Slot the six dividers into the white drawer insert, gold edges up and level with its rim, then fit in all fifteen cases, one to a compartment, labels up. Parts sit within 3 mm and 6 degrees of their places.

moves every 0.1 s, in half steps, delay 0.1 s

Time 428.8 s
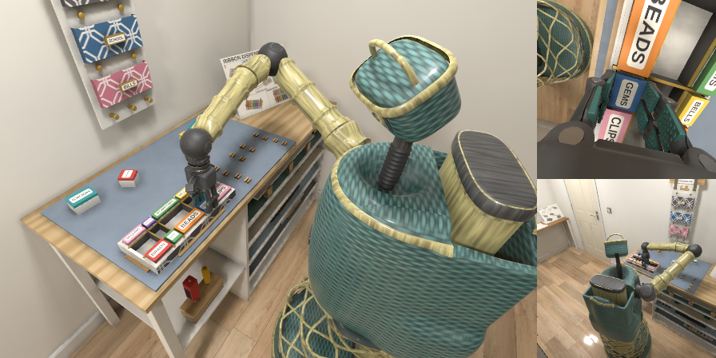C541 R452674422501600501414500551048e506593527

R500492498
R500478500
R499466504500502500529
R494468522500510500500
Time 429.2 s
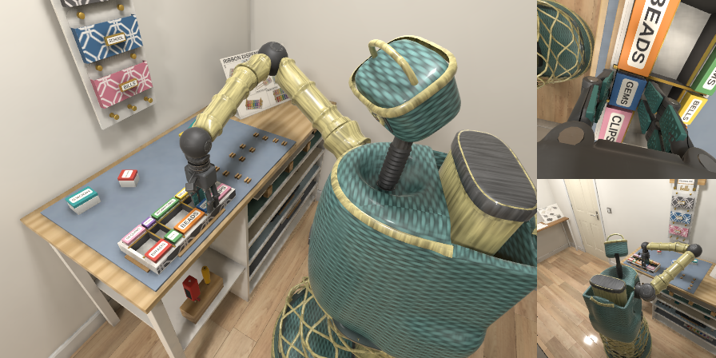C541 R452671422501600501414500551049e506592527

R487478544500518500500e530504524
R477490573500526500500e541516538
R469498595500530500500
R468500607500532500500
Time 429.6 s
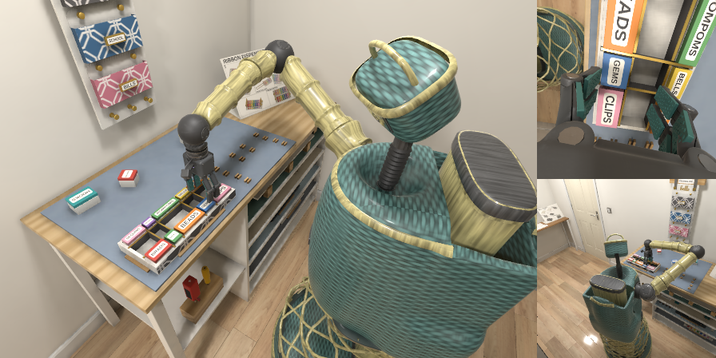C541 R449666432500600501421500562078e513592532

R467500614502532500500
R463500614502532500500
R463500614500532500500e549524536
R464498616502532502500e544526533
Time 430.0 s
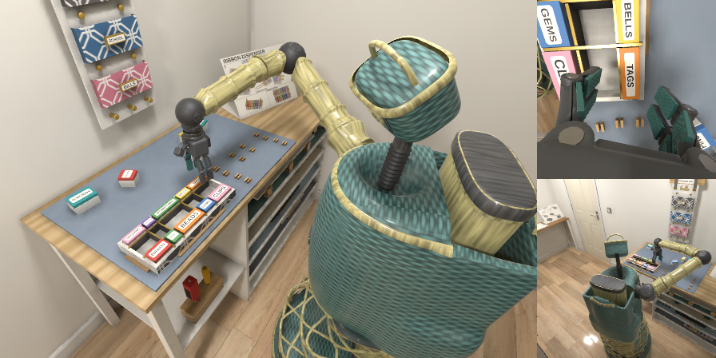C541 R442666457501600500439501579078e525596542

R466500616502530502500
R465500612502530502500
R466500606502532502500
R471504592502532502500
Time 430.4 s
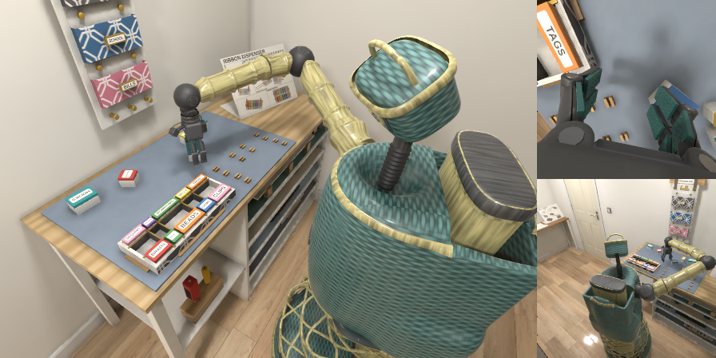C541 R436667479501600500456501590078e535601549

R475510575502530502500
R481514555502528500500
R486514540500522500500
R493508522500514502500
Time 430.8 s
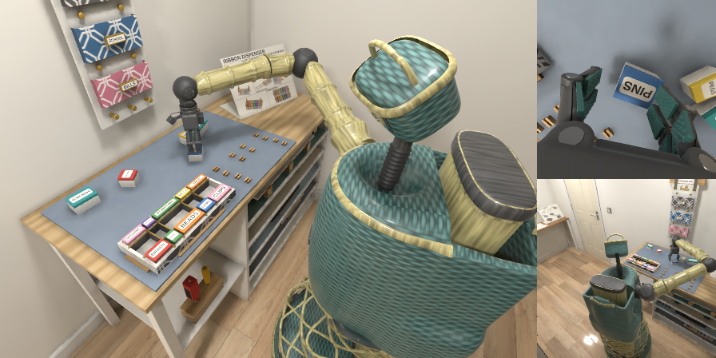C541 R430669500501600500482500598078e538604551

R498502509502506502500
hold
hold
hold
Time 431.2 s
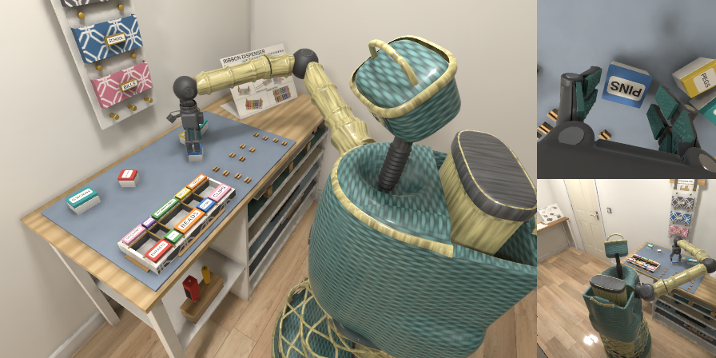C541 R429670503500600500488500599078e539604551

hold
hold
R500498498
R499498496
hold
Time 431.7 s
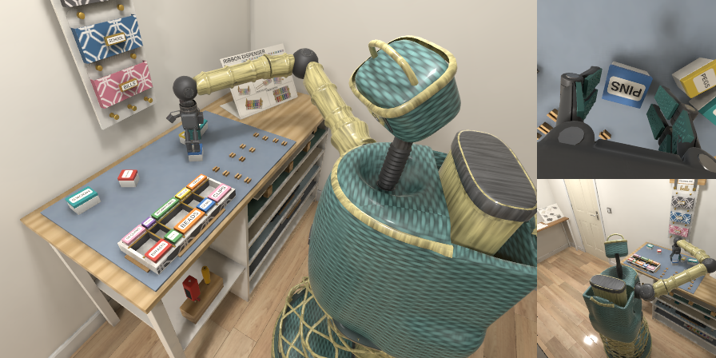C541 R428670503500600500488500599078e539604551

R500498498
hold
hold
R500510500
R500518500500502500500
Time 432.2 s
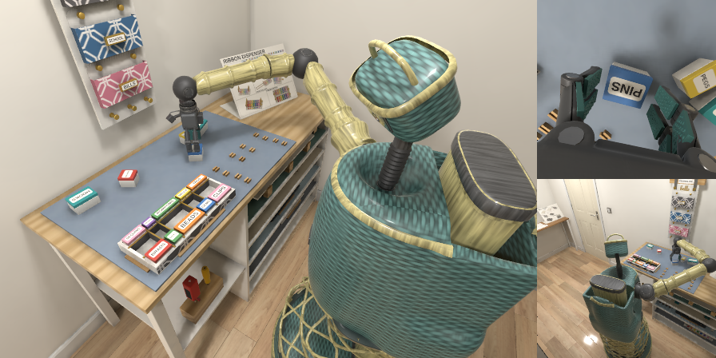C541 R428670503500600500488500599078e538604551

R502522500
R502520500
R500514500
hold
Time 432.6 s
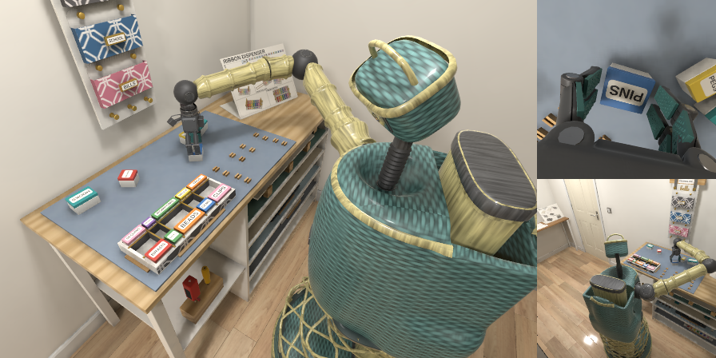C541 R429674503500600500489500599078e538605551

R500502498
R502500498500500500484
hold
R500500500
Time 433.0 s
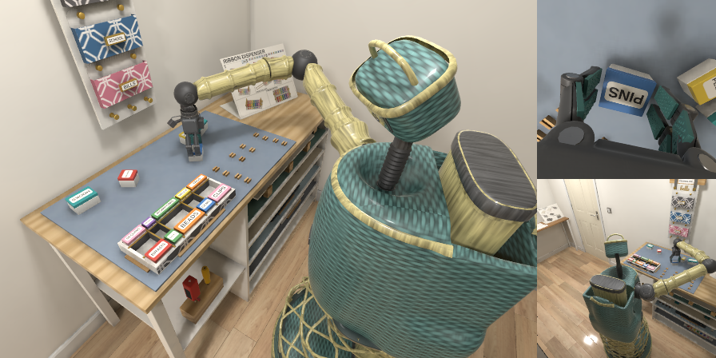C541 R429675503500600500489500599078e538606551

hold
hold
R500500498500500500494
hold
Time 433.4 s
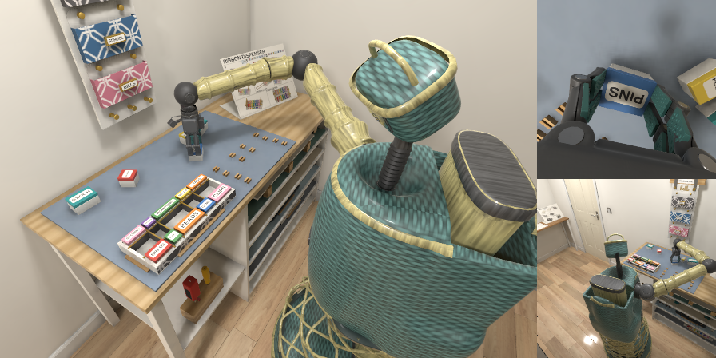C541 R429675503500600500489500599066e538606551

hold
R500480498e502500502
R500456498e504492499
R501434496500498500500e503478493
R499426488500494500500e500474490
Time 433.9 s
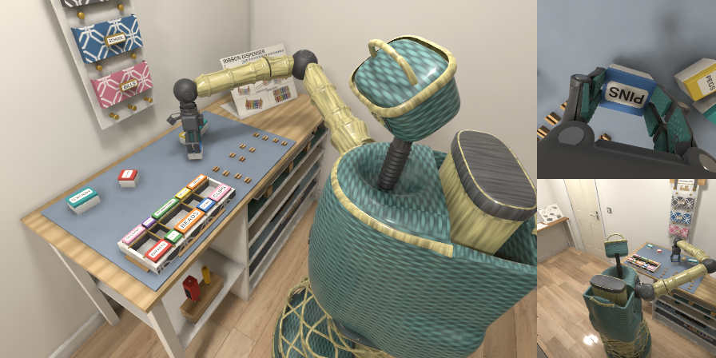C541 R428672503500600500489500599066e539605551

R495440466500482500500
R493464440500466500500
R491484410502450500500
R488494388500438500500
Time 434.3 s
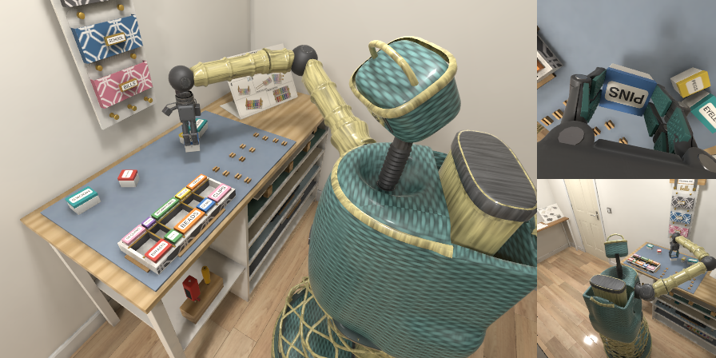C541 R428658496500600500474500597066e536600548

R485500376500430500500e433492463
R485502374500428500500e428496460
R485500374498428500500
R487498374498426500500
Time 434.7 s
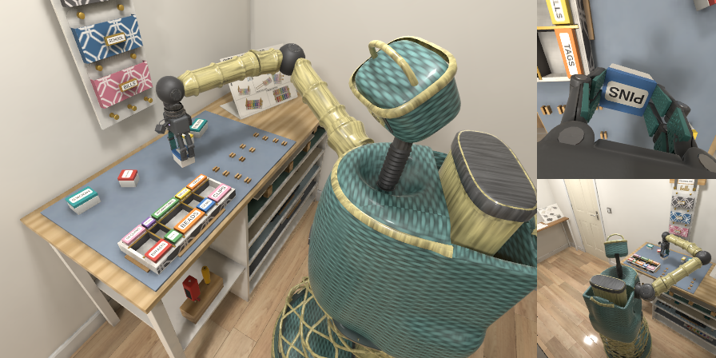C541 R424658470500600501430499571066e522597540

R487498374498426500500
R485500374500426500500
R485500374500428500500e420504433
R485498374498428500500
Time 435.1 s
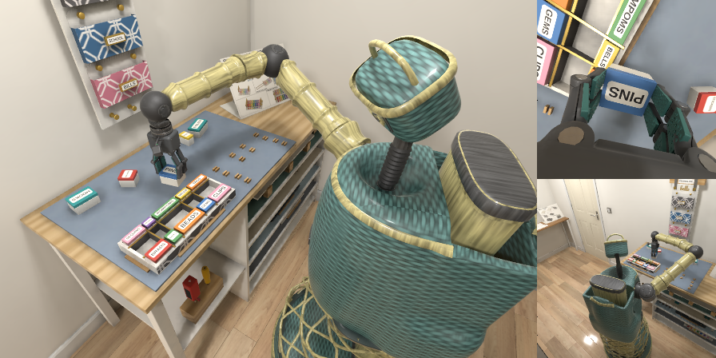C541 R421658442500600501402500522066e505595528

R487500374498426500500
R487500374498426500500
R485500376500428500500
R485500385498428500500
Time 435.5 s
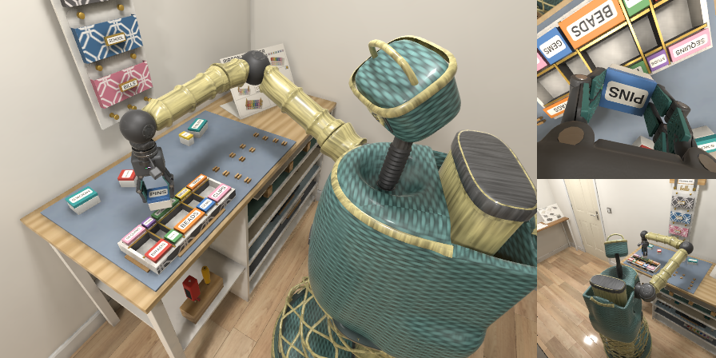C541 R418658414500600501406501465066e488596511

R488506398498434500500
R491510414498442500500
R494516436498454500500e464526455
R494516454498466502500
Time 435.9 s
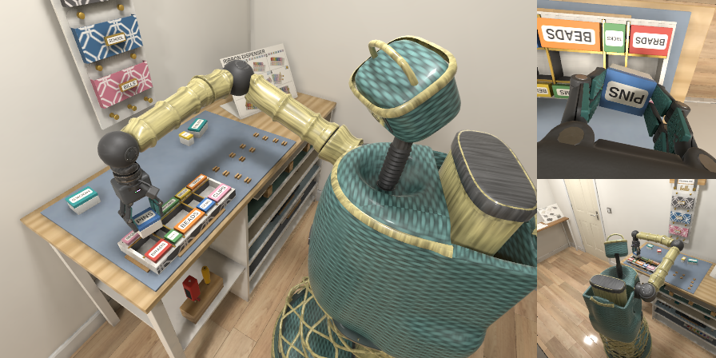C541 R415659391501600501435501424066e475599495

R496510474500482502500
R500502490500492500500
hold
R500500500
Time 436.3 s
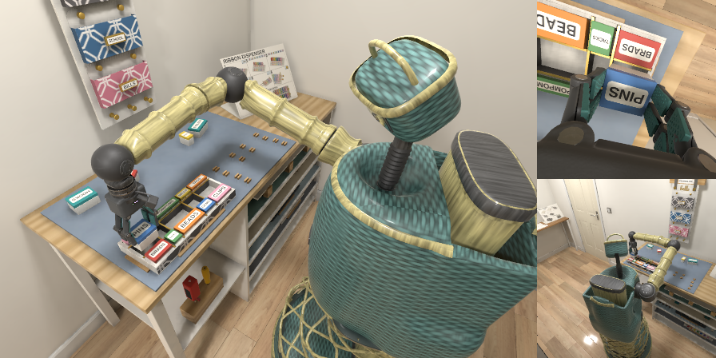C541 R414662384500600501448501414066e471602490

hold
hold
hold
hold
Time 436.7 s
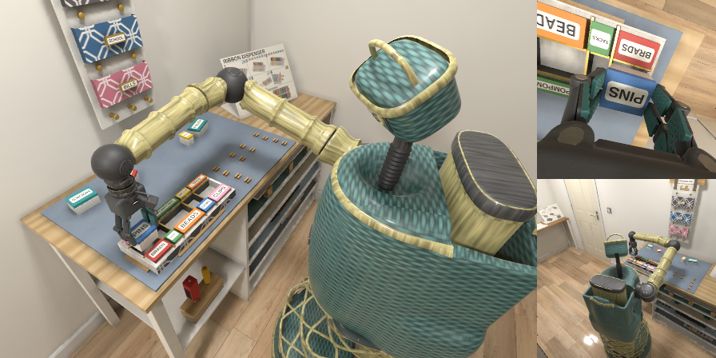C541 R414662384500600500449501414066e471602490

R500500502
hold
hold
hold
R500502500
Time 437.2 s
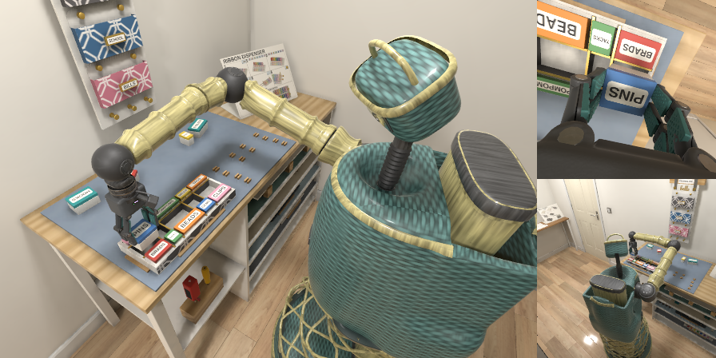C541 R414662384500600500449501414066e472602490

R502504500
R502508500
R502512500
R500520500
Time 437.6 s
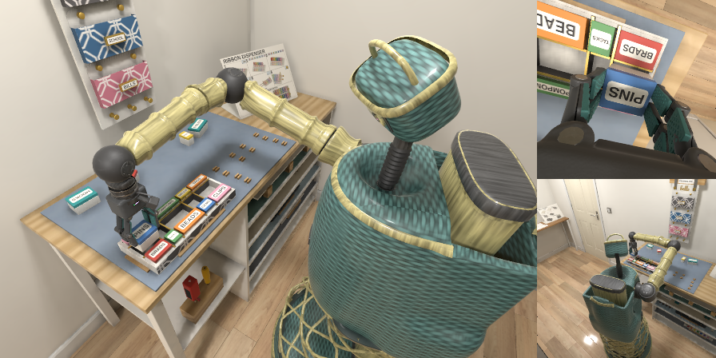C541 R414663384500600500449501414066e471602490

R500524500
R500526498
R502526498
R502526500
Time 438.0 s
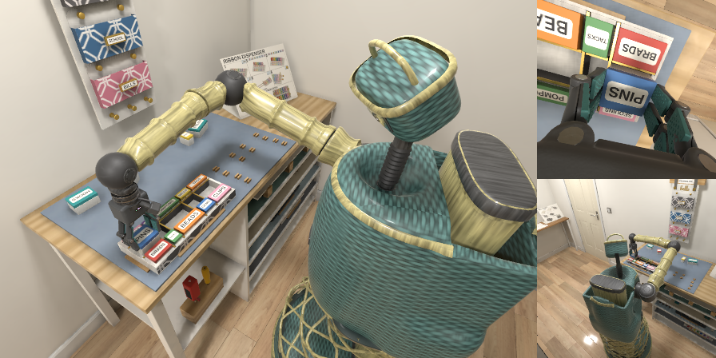C541 R414669384500600500449501414066e471605490

R500522500
R500518500
R500512500
R500506500
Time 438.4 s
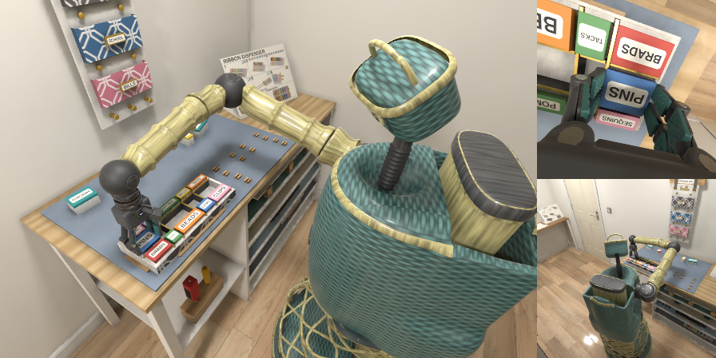C541 R414674384500600500449501414066e470607491

hold
hold
R500500500500500500510
R500498500500500500507
R500496500
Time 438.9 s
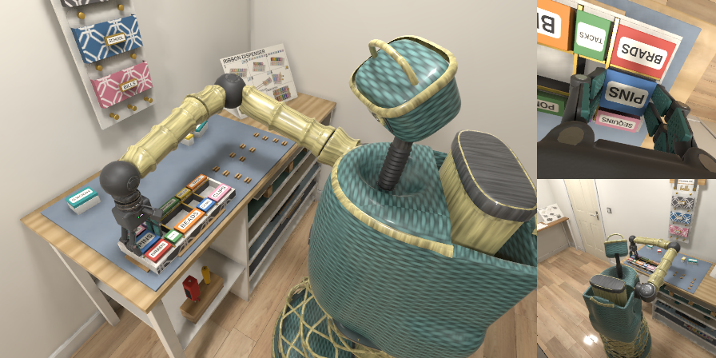C541 R414674384500600500449501414067e470607491

R500492500
R500478502500502500500
R502466508500506500534
R502470530500516500500
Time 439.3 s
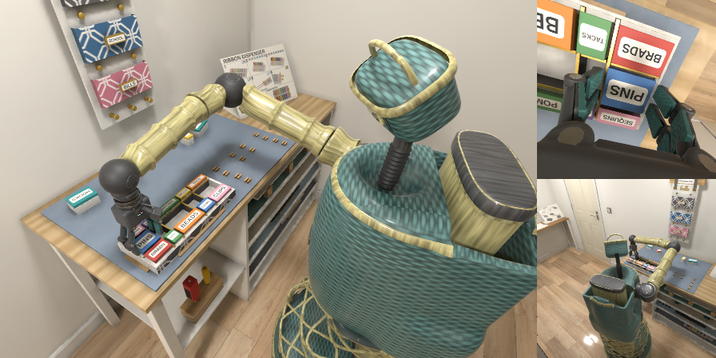C541 R414672385500600500449501414073e470606491

R503482559500528500500
R504492593500544500500
R505496616500556500500
R505498626500560500500e560502587
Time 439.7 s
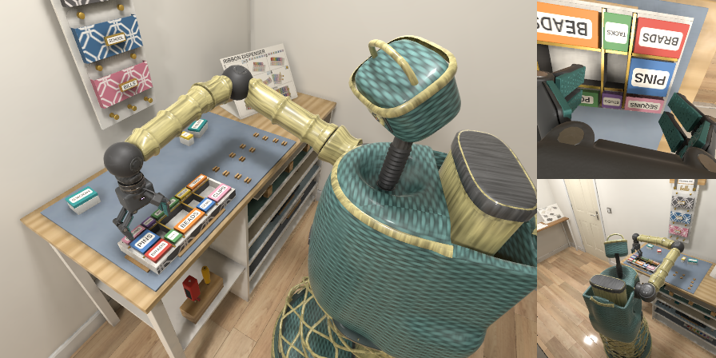C541 R415667397500600500431500428110e477603500

R505500628502560498500
R506502630502560498500
R506498630502560500500
R508498629502560500500
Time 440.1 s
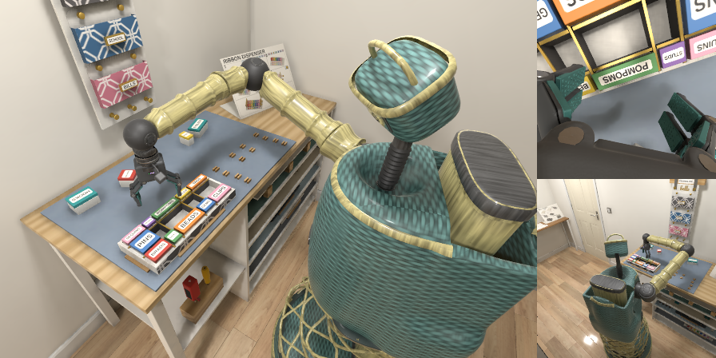C541 R416667426501600500406501467110e492603519

R506500630500560500500
R503500628500560500500e571510562
R506500630502560500500e567512555
R505500628502560500500e566508549
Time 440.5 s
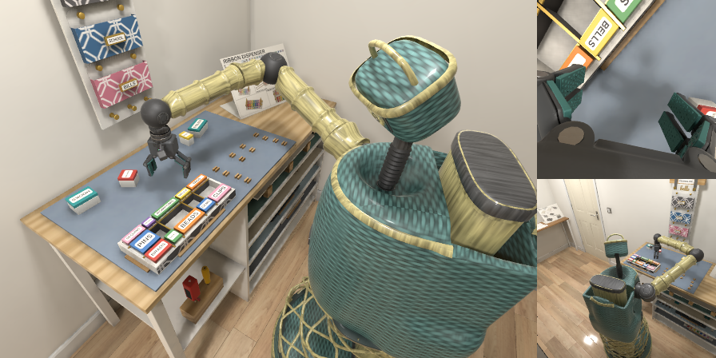C541 R418667455500600500401500513110e508603534

R505500628502560500500e563510544
R506498630502560500500
R506500630502560500500
R505500628502560500500
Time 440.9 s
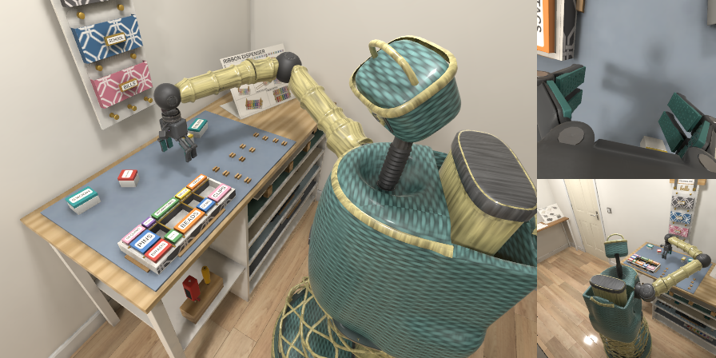C541 R419667484500600500417500556110e523606545

R503498628502560500500
R503498628502560500500
R506500630502560500500e542516522
R505500626502560500500e535516519
